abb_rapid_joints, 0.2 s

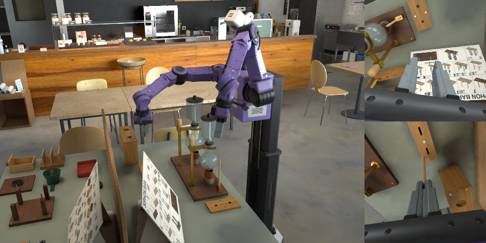R joints 97 -1 67 47 74 103 -67, 608 -33 236, -3 -15 -99, 98 -18 0, 3. L joints 170 -11 -42 125 46 -65 -68, 363 419 387, 13 -7 -99, 48 88 0, 28. Torso joints 820. Base. Camera 840 1566 917, -25 -90 -36, -96 28 -2
T_ROB_R: MoveAbsJ [96.9,-1.3,67.0,46.6,73.8,103.2,-66.8], vmax, fine, tool0;
T_ROB_R: g_MoveTo 3.0;
T_ROB_L: MoveAbsJ [169.7,-11.1,-41.8,124.6,46.0,-64.6,-67.9], vmax, fine, tool0;
T_ROB_L: g_MoveTo 28.2;
Set_torso [820.4];
Set_base [0.0,0.0,0.0];

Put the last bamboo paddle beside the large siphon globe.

T_ROB_R: MoveAbsJ [98.2,4.2,68.2,56.3,73.6,104.1,-50.7], vmax, fine, tool0;
T_ROB_R: g_MoveTo 0.0;
